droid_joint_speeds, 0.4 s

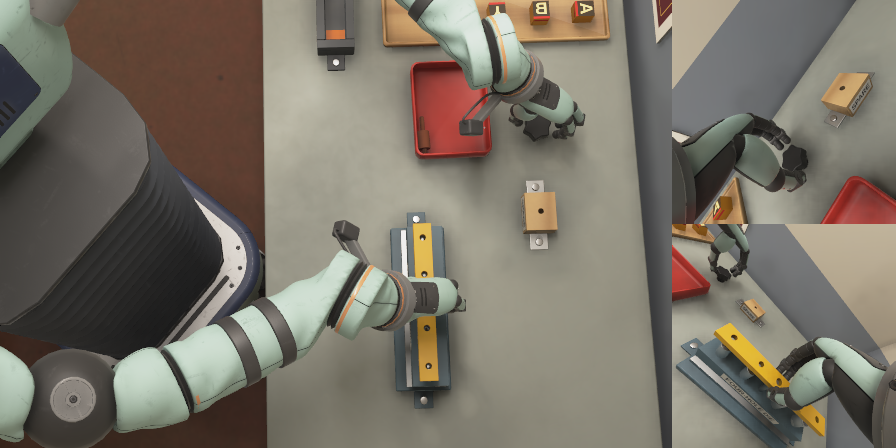R joints 79 -7 -85 45 69 -48 54, 496 206 92, 0 0 -100, 76 65 0, 17, tips 12 25 104, 18 54 105, 3 54 105. L joints 10 51 -12 85 45 -66 61, 469 489 34, 0 0 -100, -89 -46 0, 40, tips 13 -14 104, 20 -66 105, 5 -68 105. Torso joints 344. Base. Camera 492 39 1223, -12 15 -98, 78 63 0

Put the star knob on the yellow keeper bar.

[0.00, 0.00, 0.00, 0.00, 0.00, 0.00, 0.00, 0.98, 0.000, 0.002, -0.001, -0.001, -0.002, 0.000, 0.000, 0.000, 0.000, 0.00, -0.02, -0.01, -0.04, -0.03, 0.05, -0.02, 0.81, 0.001, -0.024, -0.005, 0.000, 0.014, -0.001, 0.000, 0.013, -0.003, 0.000, 0.000, 0.000, 0.000]
